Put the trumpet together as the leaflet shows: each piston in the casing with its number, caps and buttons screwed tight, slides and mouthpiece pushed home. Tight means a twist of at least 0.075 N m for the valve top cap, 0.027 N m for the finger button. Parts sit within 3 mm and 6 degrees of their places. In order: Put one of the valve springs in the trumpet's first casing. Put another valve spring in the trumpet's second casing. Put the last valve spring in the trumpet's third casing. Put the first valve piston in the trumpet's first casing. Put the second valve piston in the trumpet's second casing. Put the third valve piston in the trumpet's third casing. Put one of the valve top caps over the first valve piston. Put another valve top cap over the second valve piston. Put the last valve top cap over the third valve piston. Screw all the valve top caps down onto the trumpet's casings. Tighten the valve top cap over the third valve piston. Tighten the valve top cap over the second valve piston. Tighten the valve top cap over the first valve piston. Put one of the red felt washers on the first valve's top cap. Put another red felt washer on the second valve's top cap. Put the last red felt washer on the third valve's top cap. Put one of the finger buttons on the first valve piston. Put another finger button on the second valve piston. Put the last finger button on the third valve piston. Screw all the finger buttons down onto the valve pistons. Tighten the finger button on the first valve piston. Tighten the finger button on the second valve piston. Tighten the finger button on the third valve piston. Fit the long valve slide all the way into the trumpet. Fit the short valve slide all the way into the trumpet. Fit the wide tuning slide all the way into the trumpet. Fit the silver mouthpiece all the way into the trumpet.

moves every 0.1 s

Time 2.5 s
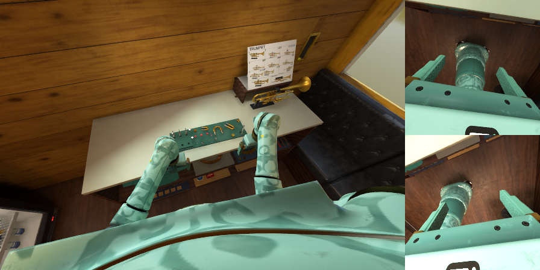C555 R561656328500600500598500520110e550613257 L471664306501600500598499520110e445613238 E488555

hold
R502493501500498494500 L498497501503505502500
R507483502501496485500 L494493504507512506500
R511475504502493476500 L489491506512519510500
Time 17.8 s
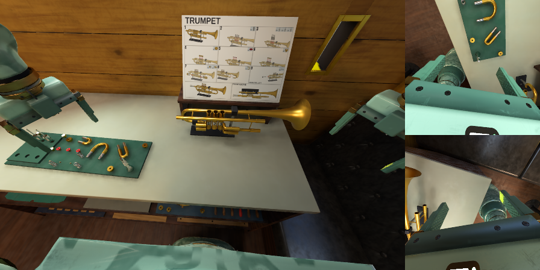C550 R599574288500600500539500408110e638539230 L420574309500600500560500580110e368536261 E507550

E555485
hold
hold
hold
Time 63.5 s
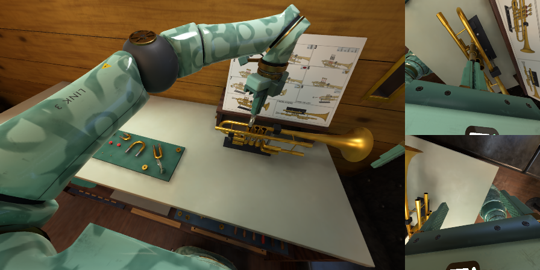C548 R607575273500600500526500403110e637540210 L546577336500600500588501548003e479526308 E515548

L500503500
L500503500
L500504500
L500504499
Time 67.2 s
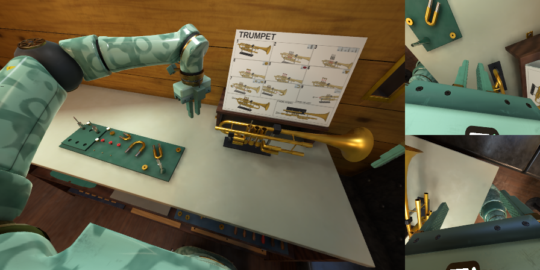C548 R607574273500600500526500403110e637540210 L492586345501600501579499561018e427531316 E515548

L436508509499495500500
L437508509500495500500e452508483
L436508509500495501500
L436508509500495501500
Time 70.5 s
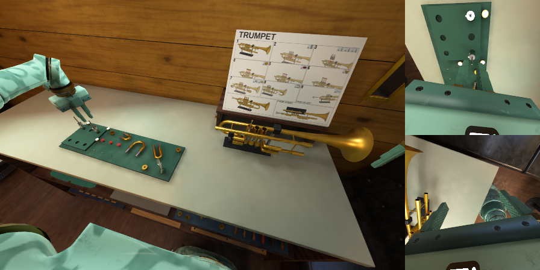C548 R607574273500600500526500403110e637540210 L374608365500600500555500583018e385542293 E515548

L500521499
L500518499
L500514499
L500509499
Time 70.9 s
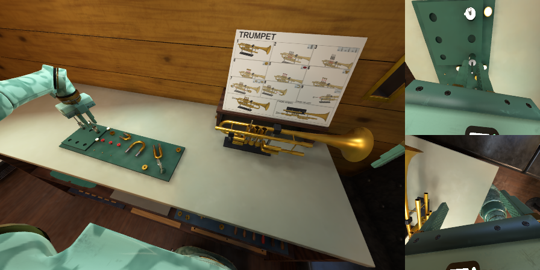C548 R607574273500600500526500403110e637540210 L374615365500600500555500583018e386545294 E515548

hold
L500500500501500500482
hold
hold
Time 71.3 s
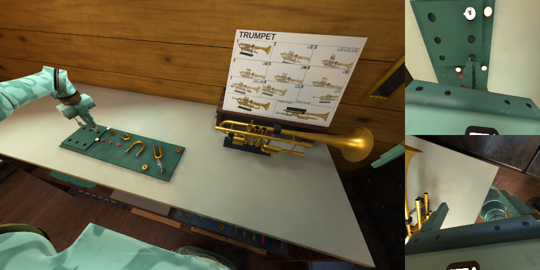C548 R607574273500600500526500403110e637540210 L375616365500600501555499583003e385546294 E515548

hold
L500495499
L501487499
L512482498
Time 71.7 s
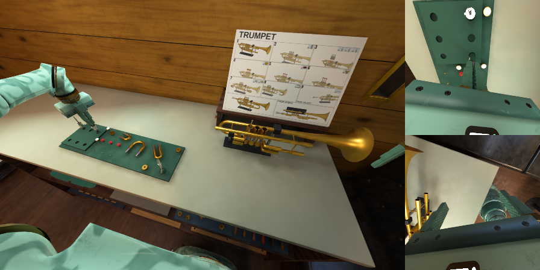C548 R607574273500600500526500403110e637540210 L375613365500600501555499583003e385545293 E515548

L530482495
L547483492499500500500
L556483490
L561483490
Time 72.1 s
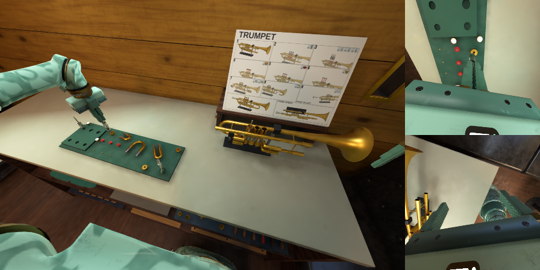C548 R607574273500600500526500403110e637540210 L392606362499600501555500583003e381541289 E515548

L563482489
L562482489
L562483490e512491514
L562483490499499499500
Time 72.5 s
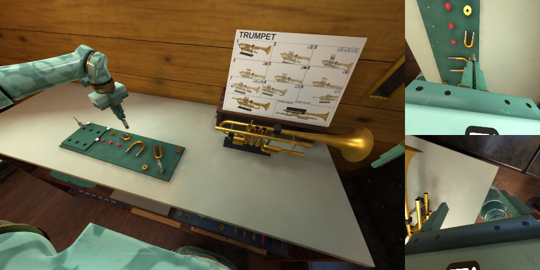C548 R607574273500600500526500403110e637540210 L419599357500600501555499583003e384539292 E515548

L563482490
L562483490
L563483490500500500500
L562483490
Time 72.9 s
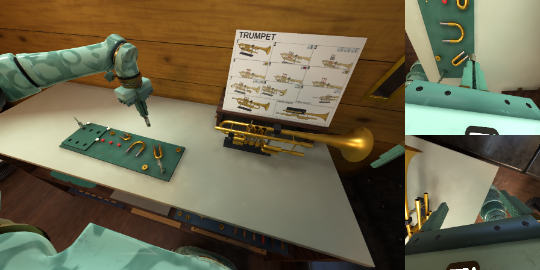C548 R607575273500600500526500403110e637540210 L449591352499600501554500584003e393535301 E515548

L561482490
L562482490
L561483490500499500500
L561482490
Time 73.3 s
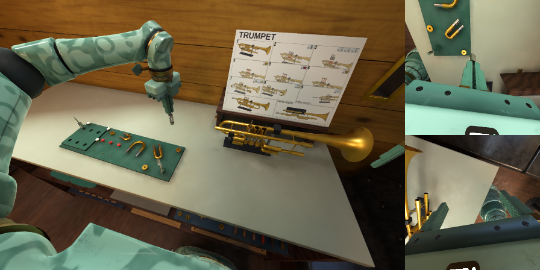C548 R607575273500600500526500403110e637540210 L476583347499600500554500584003e409532311 E515548

L562482490
L562482489500500499500
L561482489
L561482490
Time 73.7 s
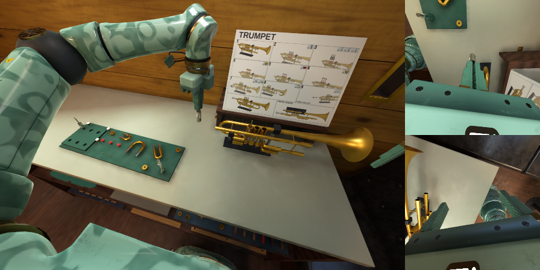C548 R607575273500600500526500403110e637540210 L503576342499600500553501585003e431527317 E515548

L561483490
L561483490501499499500
L561482490
L561482491
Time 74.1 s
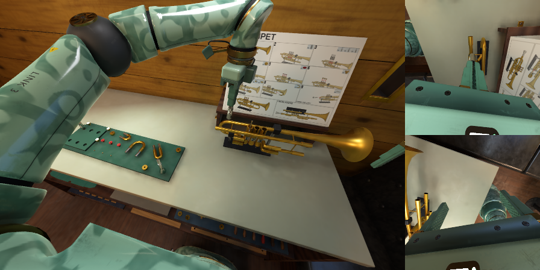C548 R607575273500600500526500403110e637540210 L529568338499600500552501585003e457522315 E515548

L562482491
L556493491
L545511493
L528525497
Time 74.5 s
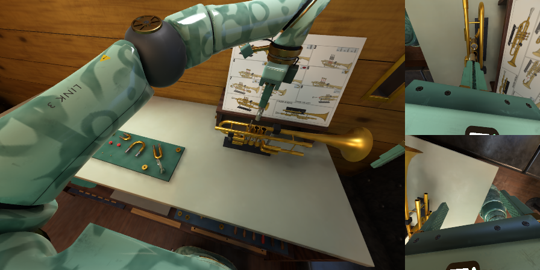C548 R607575273500600500526500403110e637540211 L551569334499600500553501585003e483521304 E515548

L511530500500499499500
L501524502
hold
L499502500
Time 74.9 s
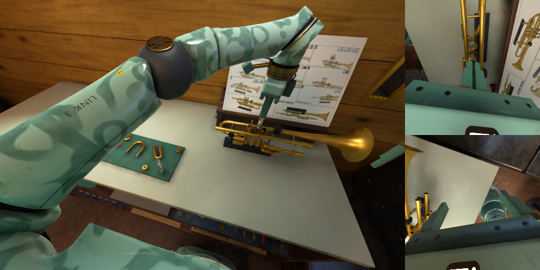C548 R607575273500600500526500403110e637540210 L552577334500600499552500586003e486527304 E515548

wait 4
L499499500
hold
hold
L499499499
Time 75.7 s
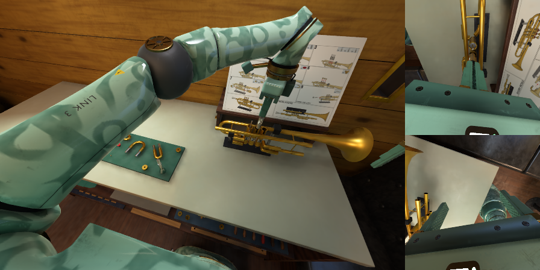C548 R607575273500600500526500403110e637540210 L552577334500600500552500586003e486527304 E515548

hold
hold
L499499501
L499499502
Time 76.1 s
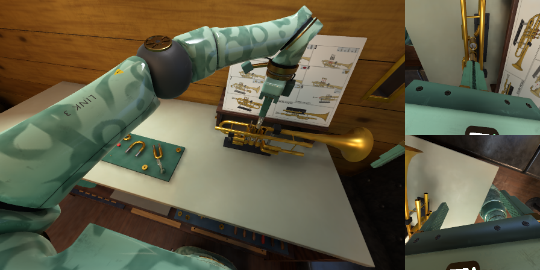C548 R607575273500600500526500403110e637540210 L552577334500600500552500586003e485527304 E515548

L500501501
L500502500
L500503500
L499504500
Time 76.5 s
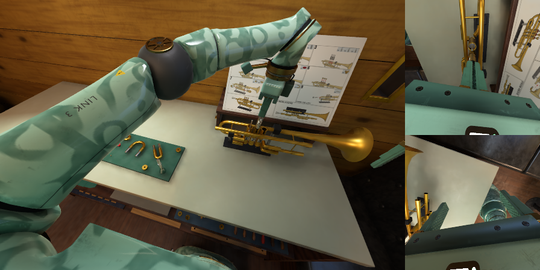C548 R607575273500600500526500403110e637540210 L552578334500600500552500586003e486528304 E515548

L499504499
L500504499
hold
hold
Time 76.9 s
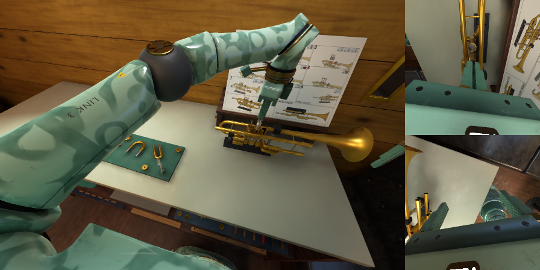C548 R607575273500600500526500403110e637540210 L552580334500600500552500586003e485529305 E515548

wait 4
L500499499
hold
hold
L499507499e499509503
L499515499
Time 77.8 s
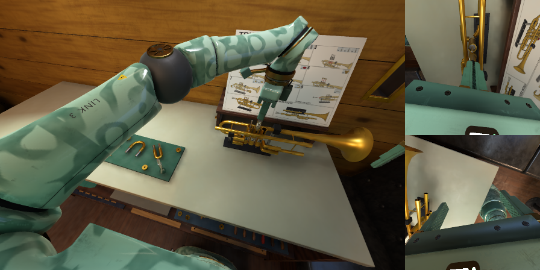C548 R607575273500600500526500403110e637540210 L552582334500600500552500586003e485530305 E515548

L500519499
L500517499
L500514499
L499510499
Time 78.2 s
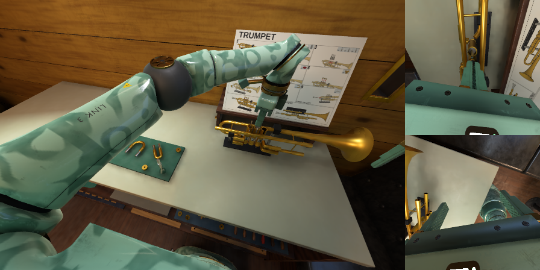C548 R607574273500600500526500403110e637540210 L552588334500600500552500586003e485535306 E515548

L499505499
hold
hold
L500504499
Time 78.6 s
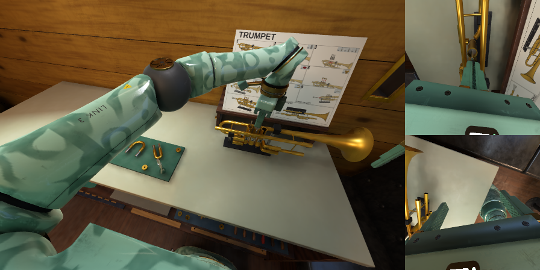C548 R607575273500600500526500403110e637540210 L552589334501600500552500586003e484535306 E515548

L500507499
L500505499
L499501499500500500510
hold
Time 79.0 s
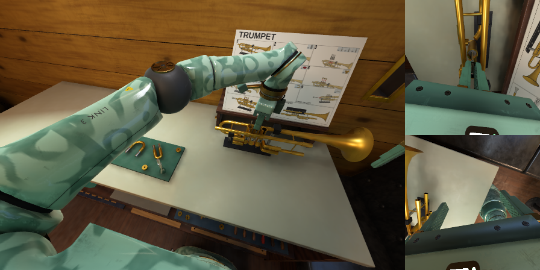C548 R607575273500600500526500403110e637540210 L552592334500600500552500586013e484537306 E515548

hold
hold
L500498500
L500488500
L498477500
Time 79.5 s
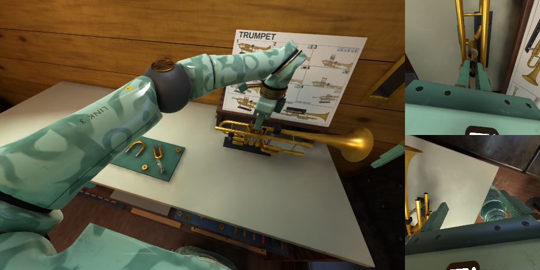C548 R607575273500600500526500403110e637540210 L552591334500600500552500586013e484536306 E515548

L488473501
L475475503500501500505
L457487507
L443500509
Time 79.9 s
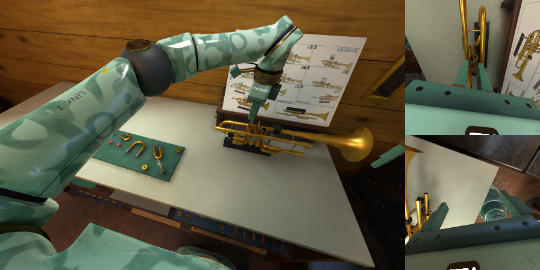C548 R607575273500600500526500403110e637540210 L542580336501600501552499585018e472529312 E515548

L437507509
L437508508
L437508508499501501500e439506507
L437507509e442507502
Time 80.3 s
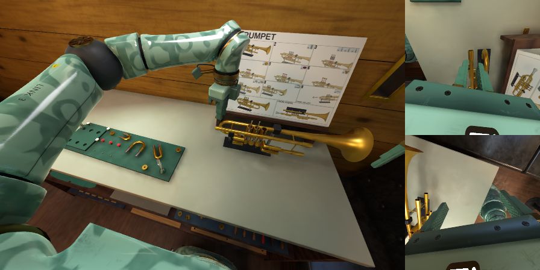C548 R607575273500600500526500403110e637540210 L515583340501600501553499585018e445531318 E515548

L437507509
L437508508
L436508508
L436508509
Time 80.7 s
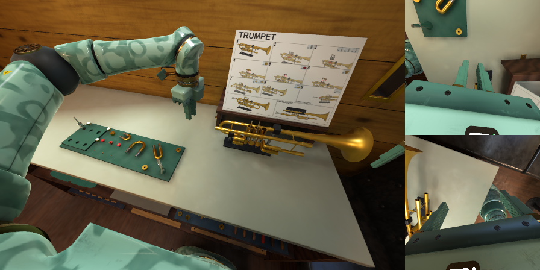C548 R607575273500600500526500403110e637540210 L489586345501600501553499585018e421533315 E515548

L438507509
L437507509
L437507509500501500500
L438507508
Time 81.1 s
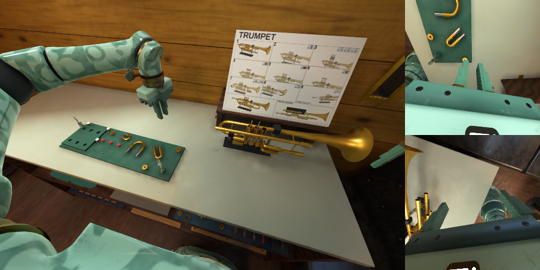C548 R607575273500600500526500403110e637540210 L465589349501600501554499584018e401534307 E515548

L438507508
L438507509
L439507509
L438507509500501501500
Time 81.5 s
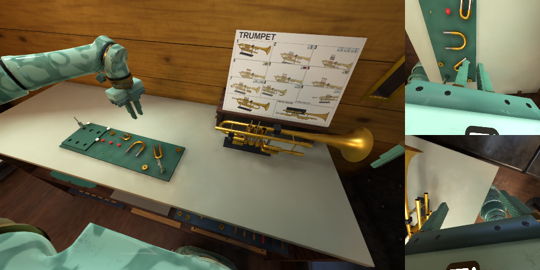C548 R607575273500600500526500403110e637540210 L439592353501600501554499584018e388536297 E515548

L438507509
L439507509
L438507509
L438507509
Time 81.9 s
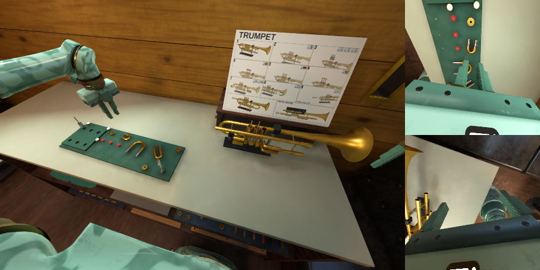C548 R607575273500600500526500403110e637540210 L408596358501600501555499584018e381537289 E515548

L439507509
L443508508500501500500
L459512506
L477514504501500501500
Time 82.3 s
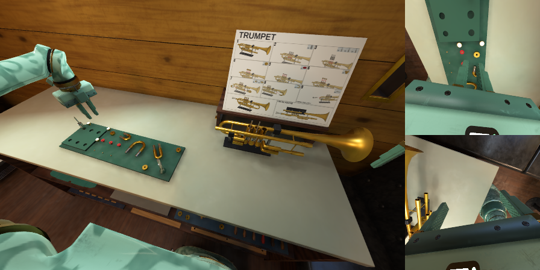C548 R607575273500600500526500403110e638540210 L385600361501600500556499583018e381539289 E515548

L492509502
L498503501
hold
hold
hold
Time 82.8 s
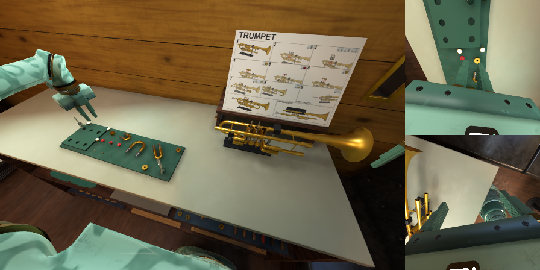C548 R607575273500600500526500403110e637540210 L383603362500600501555499583018e381540289 E515548

hold
L501499500
hold
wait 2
B500503500
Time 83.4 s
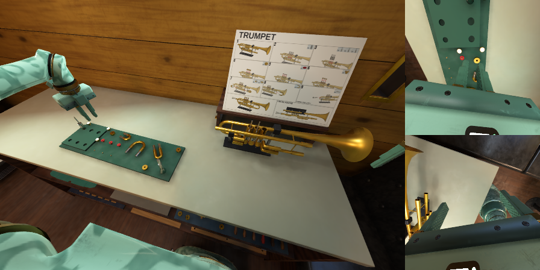C548 R607575273500600500526500403110e637540210 L383603362500600501555499583018e381540289 E515548

B501512500
B501525500
L497502501 B501536500
B502543500
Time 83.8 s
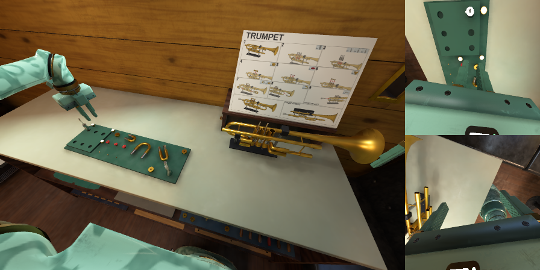C548 R607575273500600500526500403110e637540210 L383602362500600501555499583018e381540289 E515548

B502545500
B502543499
B502537499
B501526500
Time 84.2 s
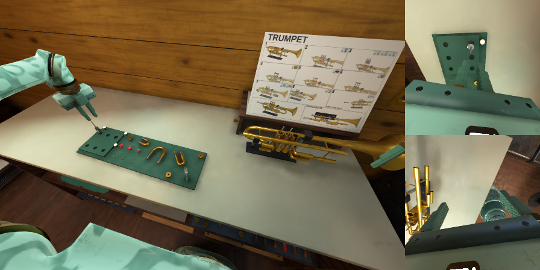C548 R607574273500600500526500403110e638540210 L383603362500600501555499583018e382540289 E515548

B500513500
hold
hold
hold
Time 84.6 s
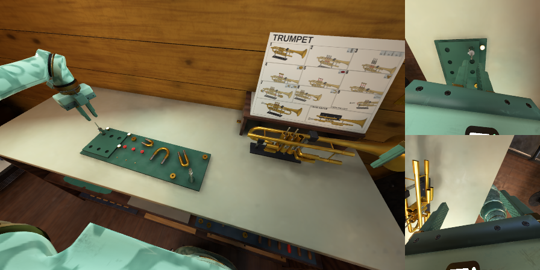C548 R606575273500600500526500403110e637540211 L383602362500600501555499583018e380540289 E515548

hold
hold
hold
L500510499
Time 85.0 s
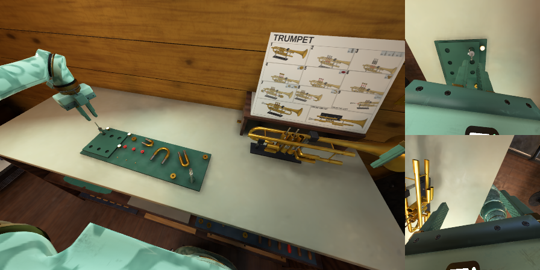C548 R607575273500600500526500403110e637540210 L383603362500600501555499583018e381540289 E515548

L498521499
L497525499
L498522500
L500517499
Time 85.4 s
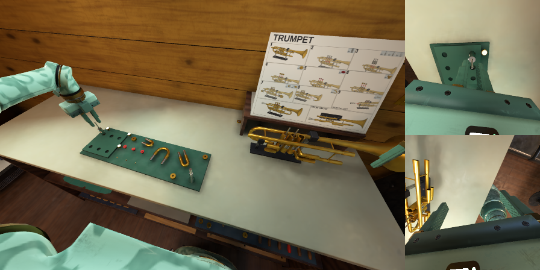C548 R607575273500600500526500403110e638540210 L383612362500600501555499583018e382543290 E515548

L500511499
L500505500
L500501500500500500482
hold
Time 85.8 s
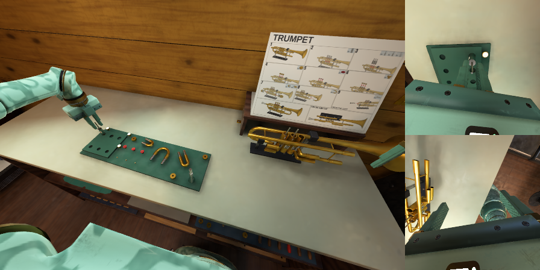C548 R607575273500600500526500403110e638540210 L383616362500600501555499583004e382544290 E515548

hold
hold
L500498500
L501492500
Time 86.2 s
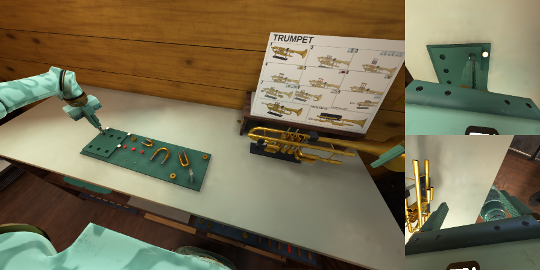C548 R607575273500600500526500403110e637540210 L383615362500600501555499583003e382544290 E515548

L505484499
L521480495
L539481492
L552482490500499500500
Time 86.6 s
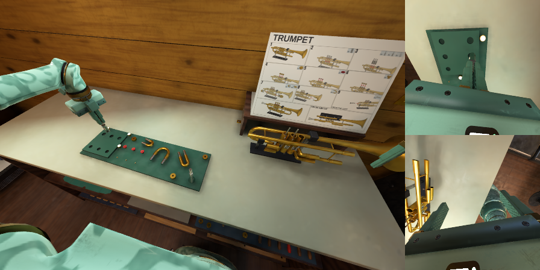C548 R607575273500600500526500403110e638540210 L391608360500600501555499583003e381542288 E515548

L560481489
L562481488
L563481488499499500500
L563481488
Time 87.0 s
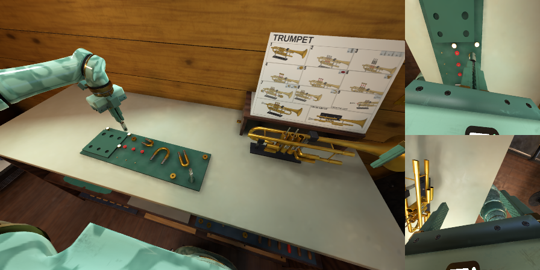C548 R607575273500600500526500403110e638540210 L417600355499600501554499584003e382539291 E515548

L562481489
L563481488
L562481488500499499500e524490522
L562481488
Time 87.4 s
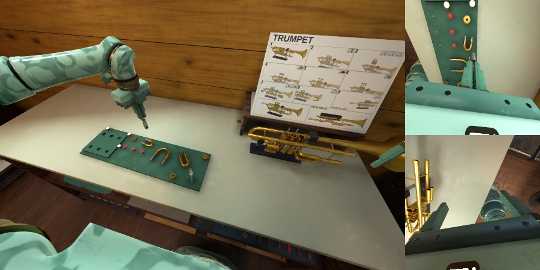C548 R607575273500600500526500403110e637540210 L447591349500600501553499585003e391536299 E515548

L562481488
L563480489500500500500
L561481489
L561481488500499500500
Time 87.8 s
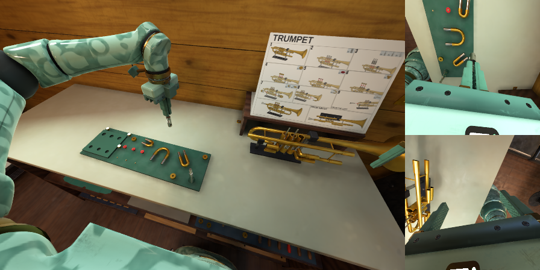C548 R607575273500600500526500403110e637540210 L474583344499600501553500585003e407532310 E515548

L561481488
L562481488
L562481489500499499500
L561481489
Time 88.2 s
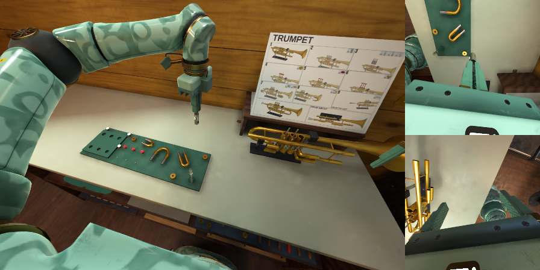C548 R607575273500600500526500403110e637540210 L501575339499600500551500586003e429527316 E515548

L561481489
L562480488
L562480489
L561481489501499499500
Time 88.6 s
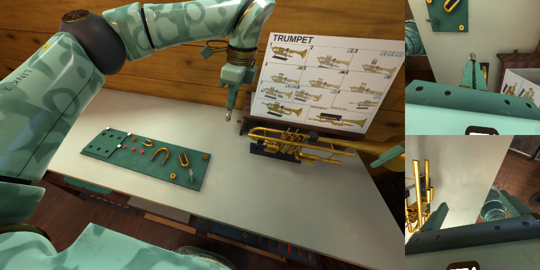C548 R607575273500600500526500403110e637540210 L528567334499600500551501586003e455521315 E515548

L558482490
L545490492
L529499495
L513502499
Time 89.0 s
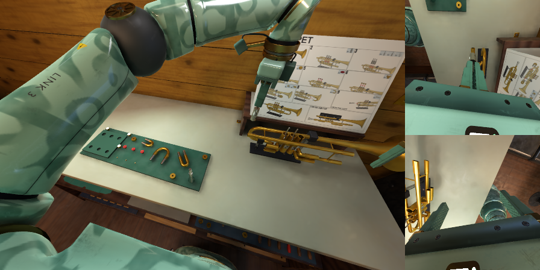C548 R607575273500600500526500403110e637540210 L545564330499600500551500586003e475519308 E515548

L503501501
hold
hold
hold
hold
